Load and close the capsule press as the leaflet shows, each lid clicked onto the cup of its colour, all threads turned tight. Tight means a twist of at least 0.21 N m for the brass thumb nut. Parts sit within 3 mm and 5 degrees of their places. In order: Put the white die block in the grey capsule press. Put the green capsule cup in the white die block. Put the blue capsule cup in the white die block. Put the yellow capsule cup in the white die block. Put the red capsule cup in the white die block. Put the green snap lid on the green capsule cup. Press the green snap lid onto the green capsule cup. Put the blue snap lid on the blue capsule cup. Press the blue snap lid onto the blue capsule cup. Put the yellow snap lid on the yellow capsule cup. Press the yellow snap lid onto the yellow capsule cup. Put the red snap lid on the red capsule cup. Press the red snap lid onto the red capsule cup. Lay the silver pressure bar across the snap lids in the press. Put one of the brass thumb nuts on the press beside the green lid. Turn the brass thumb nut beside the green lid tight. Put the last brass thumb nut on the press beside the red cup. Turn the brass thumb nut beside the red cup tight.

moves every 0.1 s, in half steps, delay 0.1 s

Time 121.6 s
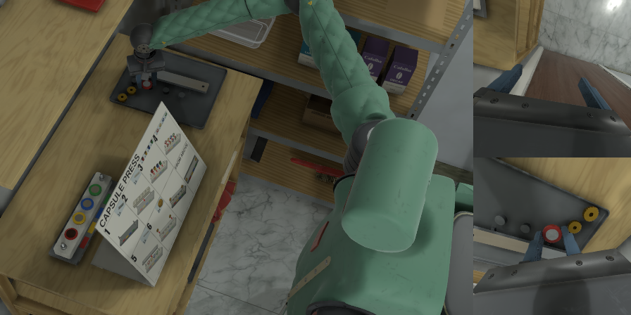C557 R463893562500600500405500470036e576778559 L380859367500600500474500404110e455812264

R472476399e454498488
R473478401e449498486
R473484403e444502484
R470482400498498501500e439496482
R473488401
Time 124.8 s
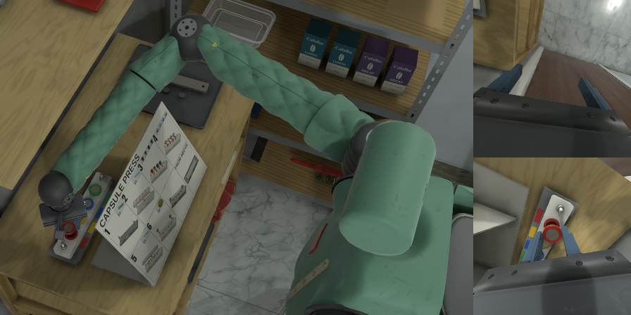C557 R423887430500600500405500468036e504780514 L380859367500600500473500404110e455812264

R502498506
hold
R503498503
hold
hold
R504504498500498500500
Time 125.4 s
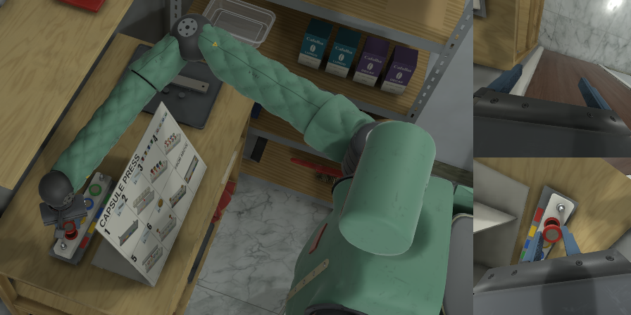C557 R423887431500600500405500468036e505780514 L380859367500600500473500404110e454812264

R504514498
R504524498
R504530498
R504526498
R503516501
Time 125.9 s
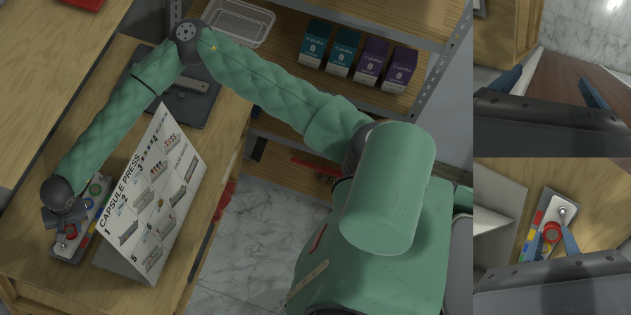C557 R424893430500600500406500467036e504784513 L379859367500600500473500404110e454812264

R503508501e489512485
R503504501500500500510
R503500501500500500507
hold
hold
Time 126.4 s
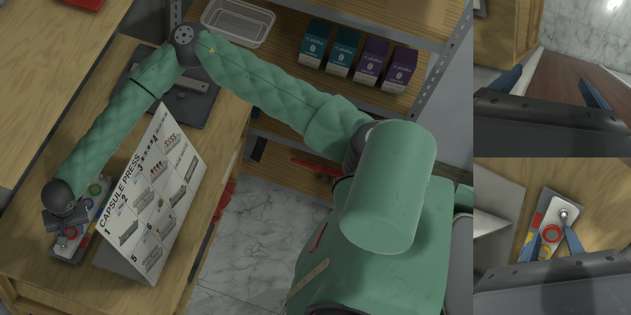C557 R424896430500600500406500467046e503784512 L380859367500600500473500404110e455812264

hold
R503498501
hold
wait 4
R503488503
R502480504500500500479
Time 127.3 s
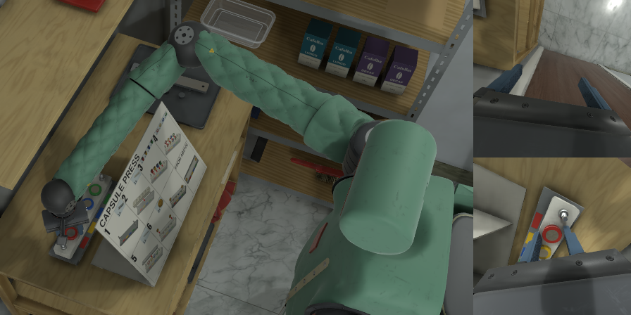C557 R424895430500600500406500467043e503783512 L379859367500600500473500404110e455812264

R502482504
hold
hold
hold
R503504501
R503510501
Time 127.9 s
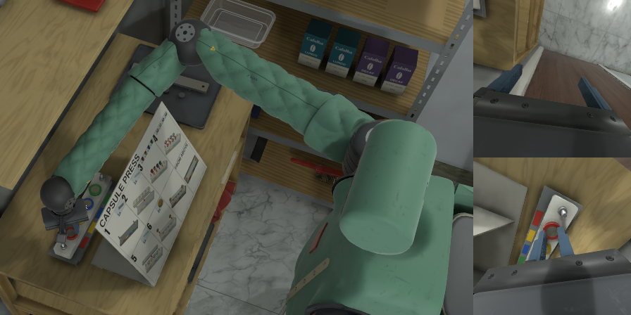C557 R424893431500600500406500467022e504783513 L380859367500600500473500404110e455812264

R503512501
R503514501
R503522501
R503528501
R503528501
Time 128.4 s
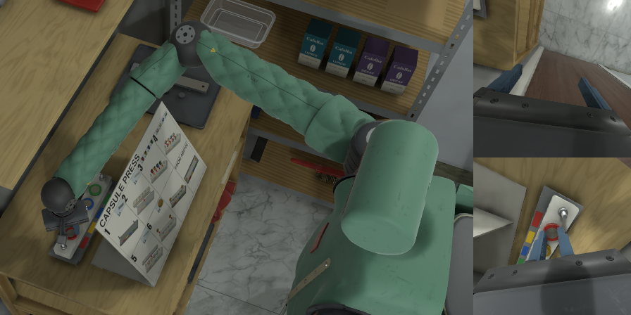C557 R424895431500600500406500467022e503784512 L380858366500600500473500404110e455812264

hold
hold
hold
R503510503
R503490503500502500500
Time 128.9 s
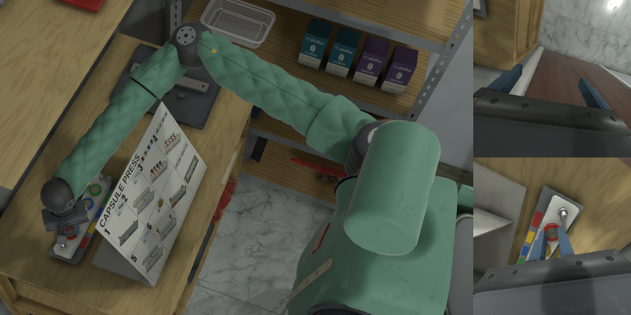C557 R424895431500600500406501467022e503784512 L380859367500600500473500404110e454812265

R506472510500516500500
R510458520499528503528
R522462547499534503500
R529474572500536500500e536492539
R532486589500534500500e541496542
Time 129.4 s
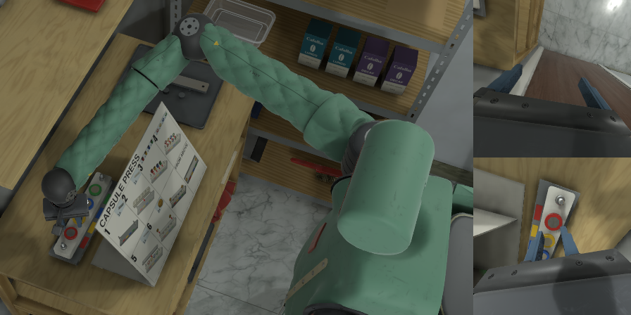C557 R426888439500600500401500488050e511779521 L380859367500600500473500404110e455812264

R531492597500534500500e549498547
R533494601500536500500e551500546
R534494599500536500500
R533490597500534500500
R534488599500534500500
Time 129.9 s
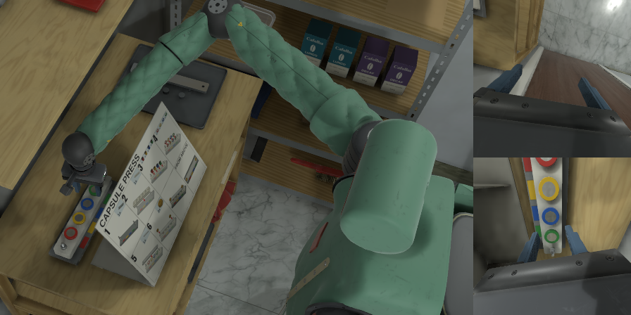C557 R434886465500600500402500522050e528777537 L379859367500600500474500404110e455812264

R535490600502536499500
R535490600502536499500e552496533
R533490597500534500500e548496528
R532490599500534500500e555502529
R533490597500534500500e548502523
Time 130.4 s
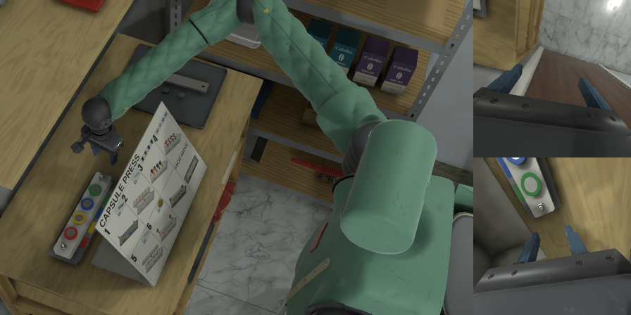C557 R443884493500600500415500553050e547775548 L380859367500600500473500404110e455812264

R536492598500536500500
R534490599502536499500
R534492599502536499500
R531488597500534500500
R533490597500534500500e531502511
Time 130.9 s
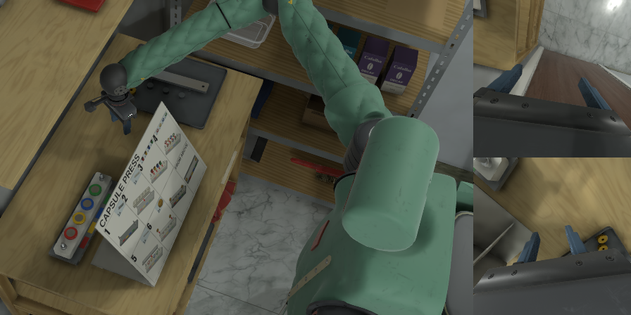C557 R451882521500600500438500578050e565775555 L380859367500600500473500404110e455811264

R535490596502536499500e530498509
R533488597502536499500e532504509
R533486597500534500500e522504506
R536490598500534500500
R533490597500536500500
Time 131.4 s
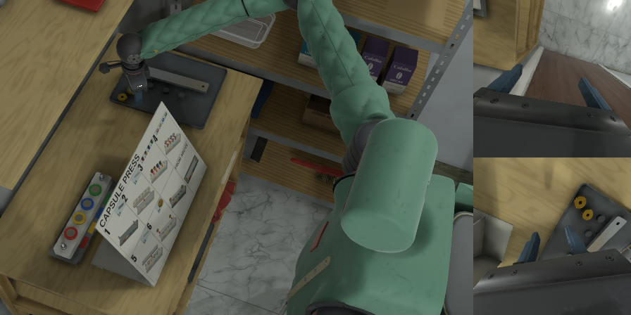C557 R460880549500600499467501594050e578774559 L380859367500600500473500404110e455811264

R534490599502536499500
R532488599502534499500
R531490591503534501500e503502501
R529490581503536501500e496500500
R524488568500536500500
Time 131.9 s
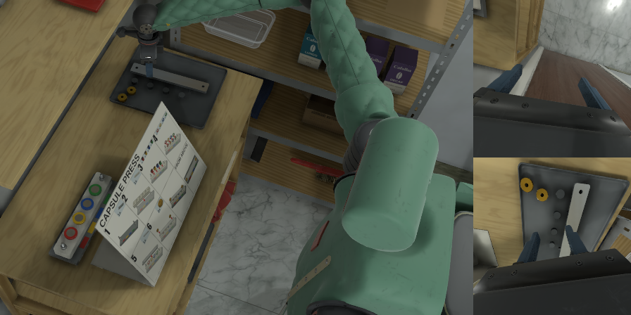C557 R468879576500600500500500600050e586774561 L380859367500600500473500404110e455812264

R519490551500534500500
R514494533502532499500
R509494516502520499500
R503496501
hold
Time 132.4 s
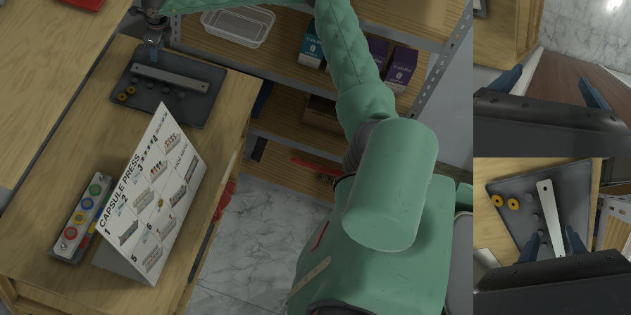C557 R472878586500600500526500597050e588775561 L380859367500600500473500404110e455812264

R501496497500500500500
R505498496
R516506491
R528518489
R532538489
R534556488
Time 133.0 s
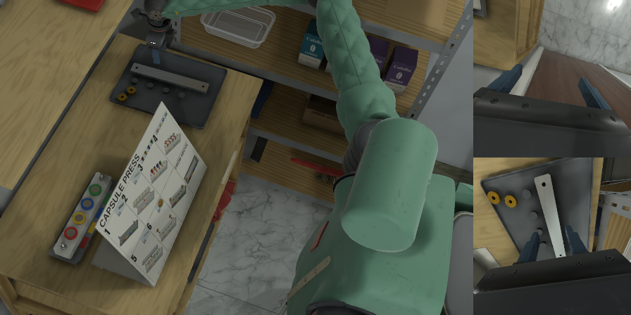C557 R475882585500600500526500597050e591776561 L380859367500600500473500404110e455812264

R534564488
R530562490e481520497
R519556492e470516495
R509550494
R503536497
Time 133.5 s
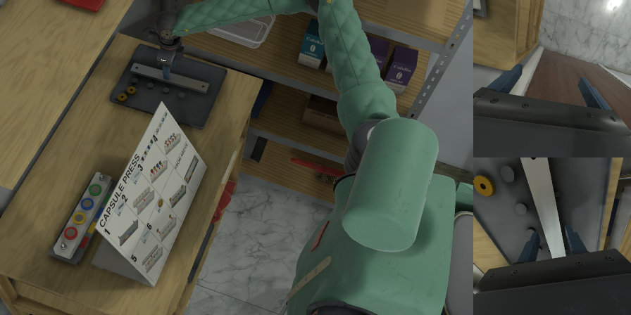C557 R482899583500600500526500597050e590780561 L380859367500600500474500404110e455812264

R502524499
R499514498501502502500
R501508497
hold
hold
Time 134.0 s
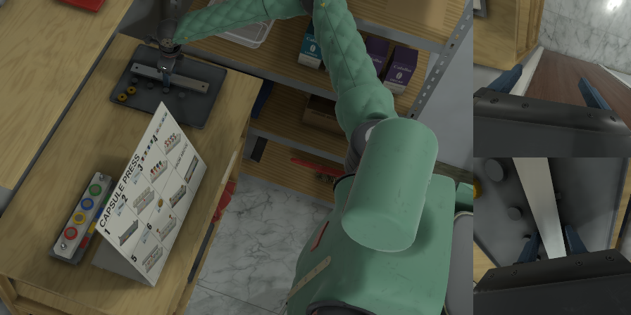C557 R482905583500600500527500596050e589782561 L380859367500600500473500404110e455812264

R501496497500500500460
R501496497500500500460
R503496497500500500460
R503494497500500500460
hold
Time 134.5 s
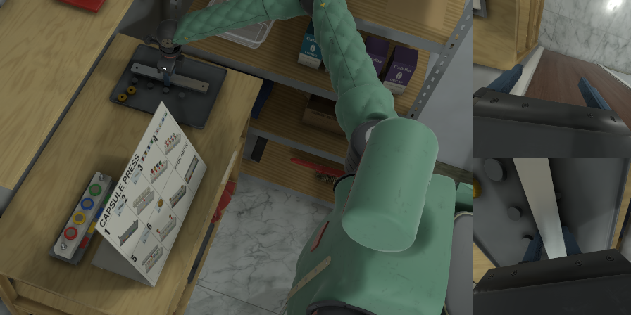C557 R482906583500600499527501596037e589782561 L380859367500600500473500404110e455812264

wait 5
R500492496
hold
R500492496
hold
hold
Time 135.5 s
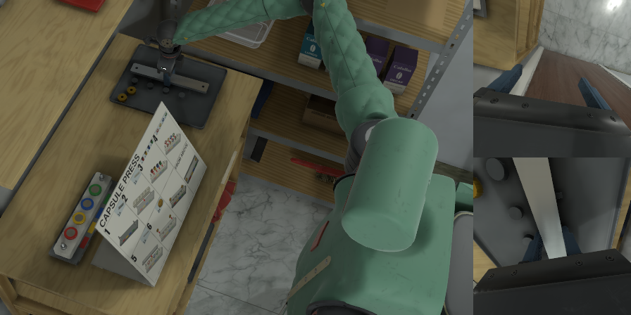C557 R482905582500600499527501596037e589782561 L380859367500600500473500404110e455812264

R502480499502510499500
R497466499502522499500
R484458493500526500500
R468452489500526500500
R440450481500526500500
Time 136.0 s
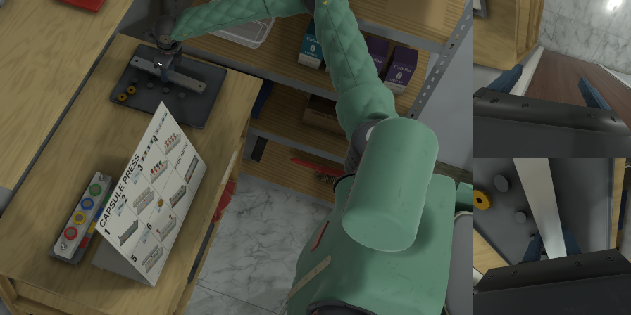C557 R478898582500600500544500590037e588780561 L380859367500600500474500404110e455812264

R423454471500526500500e419494486
R418456453500526500500
R422458441500526500500
R434464428500526500500
R441468418501526502500
